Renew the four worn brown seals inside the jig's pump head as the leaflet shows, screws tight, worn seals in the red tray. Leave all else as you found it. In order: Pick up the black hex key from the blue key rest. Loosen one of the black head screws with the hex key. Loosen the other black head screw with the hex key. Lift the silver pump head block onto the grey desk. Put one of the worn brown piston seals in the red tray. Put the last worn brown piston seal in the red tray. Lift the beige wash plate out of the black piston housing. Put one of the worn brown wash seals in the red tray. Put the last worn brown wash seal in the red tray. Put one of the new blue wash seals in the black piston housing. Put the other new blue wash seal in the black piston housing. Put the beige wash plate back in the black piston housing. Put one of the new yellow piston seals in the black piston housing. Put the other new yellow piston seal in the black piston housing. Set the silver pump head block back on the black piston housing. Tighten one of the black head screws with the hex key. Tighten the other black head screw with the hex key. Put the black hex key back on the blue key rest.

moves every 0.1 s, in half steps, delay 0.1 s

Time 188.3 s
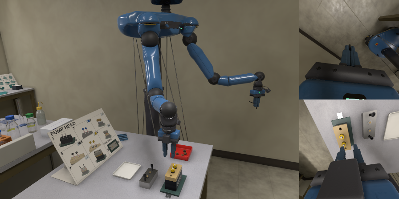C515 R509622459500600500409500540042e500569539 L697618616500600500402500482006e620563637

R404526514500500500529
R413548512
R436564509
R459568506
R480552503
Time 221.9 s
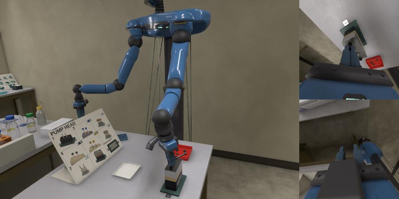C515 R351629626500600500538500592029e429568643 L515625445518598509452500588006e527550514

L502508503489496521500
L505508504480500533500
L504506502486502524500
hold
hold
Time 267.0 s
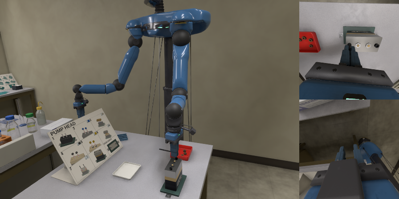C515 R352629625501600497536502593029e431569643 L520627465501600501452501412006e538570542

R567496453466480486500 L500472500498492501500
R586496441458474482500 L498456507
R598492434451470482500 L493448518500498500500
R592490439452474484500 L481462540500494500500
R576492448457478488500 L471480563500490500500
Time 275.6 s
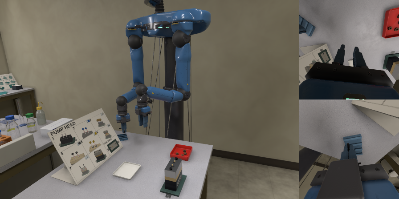C515 R442645581500600500403500475006e470577656 L480618542500600500571501429029e549577578

hold
R500514500
R498530501
R500540503
R501544502
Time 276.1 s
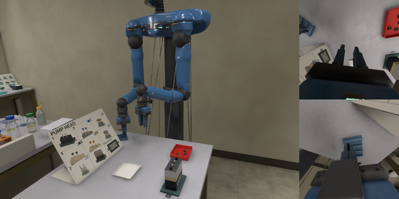C515 R442651581500600500403500475006e469577655 L480618542499600500571501429029e549577578

R500534500
R500520500500500500513
R500510500
hold
hold
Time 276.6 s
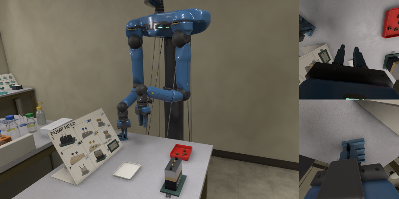C515 R442656581500600500403500475019e469577654 L480618542499600500571501429029e549577578

hold
hold
R500490500
R500476500
R501456502
R502442506500500500528
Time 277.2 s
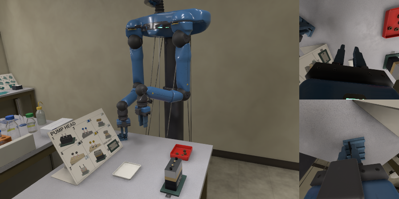C515 R442651581500600500403500475019e469577655 L480618542500600500571501429029e549577578

R508438519
R513438533
R518442542
R517446545
R513460536
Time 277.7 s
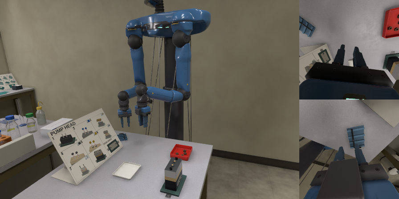C515 R446634590500600500403500475047e473576665 L480618542499600500571501429029e549577578

R507476522
R503490508
R501498502
hold
hold
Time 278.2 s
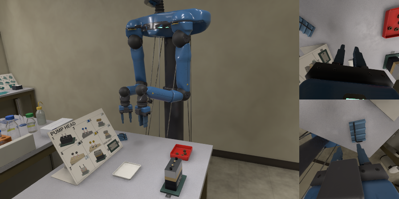C515 R447631593500600500403500475047e474575668 L480618541500600500571501429029e549577578

hold
hold
hold
hold
hold
hold
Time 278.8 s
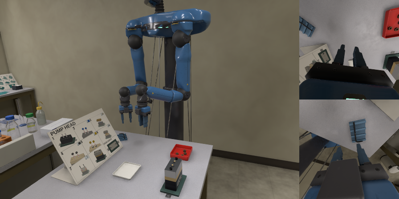C515 R447631593500600500403500475047e474575668 L480618542499600500571501429029e549577578

hold
hold
hold
hold
hold
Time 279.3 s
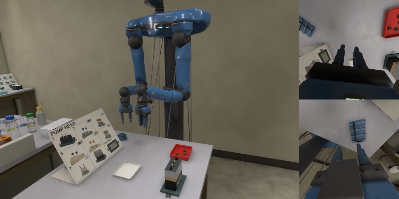C515 R447631593500600500403500475047e474575668 L480618542499600500571501429029e549577578

done
